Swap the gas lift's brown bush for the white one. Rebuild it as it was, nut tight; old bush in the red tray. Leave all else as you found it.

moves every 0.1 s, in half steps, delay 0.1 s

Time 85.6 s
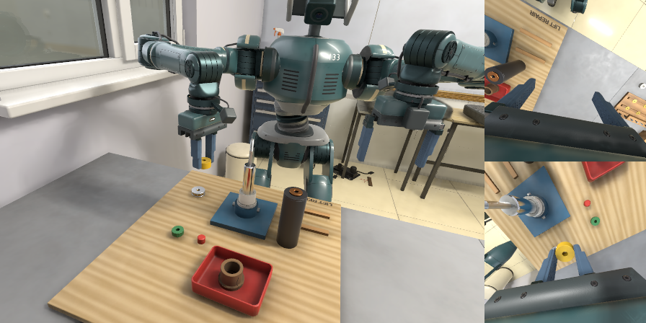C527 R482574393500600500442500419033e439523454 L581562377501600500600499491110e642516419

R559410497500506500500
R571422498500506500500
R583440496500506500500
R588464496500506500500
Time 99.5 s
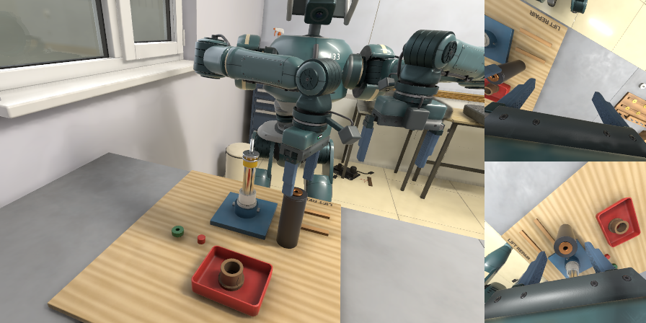C527 R534574370500600500435500424074e482522425 L581562377501600500600499491110e642516419

R498556501
R500558500500500500500
R500544500498500501500
R500526500500502500460
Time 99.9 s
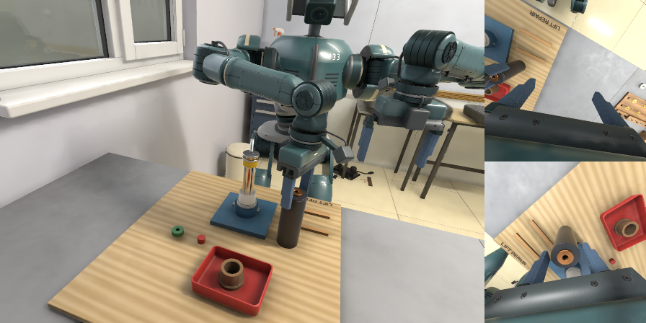C527 R534584370500600500435500424063e482526425 L581562377501600500600499492110e642516419

R500510500500502500460
R500504500500498500460
R500500500500498500490
R500500500500500500490
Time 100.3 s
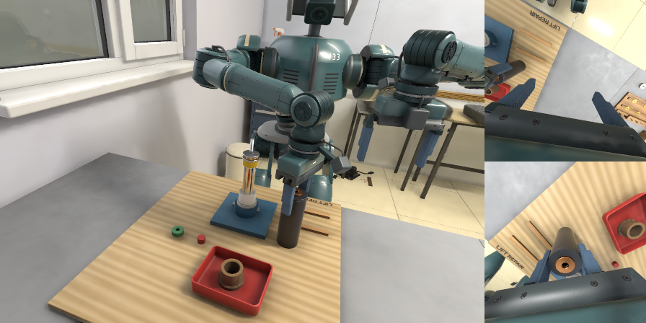C527 R534588370500600500435500424049e482527425 L581562377501600500600499491110e642516419

R500500500500500500490
hold
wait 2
R500482500
R500460500
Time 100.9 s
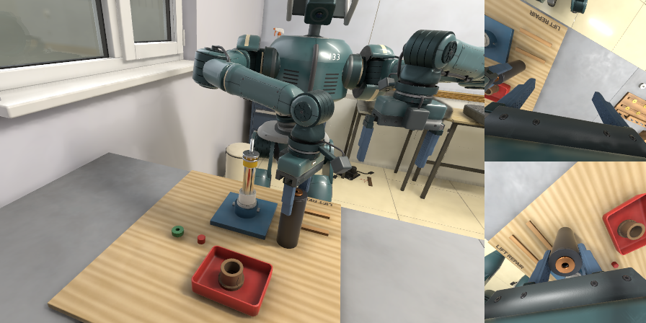C527 R534588370500600500435500424049e482527425 L581562377501600500600499491110e642516419

R500428500
R498404501
R495392503
R491394509
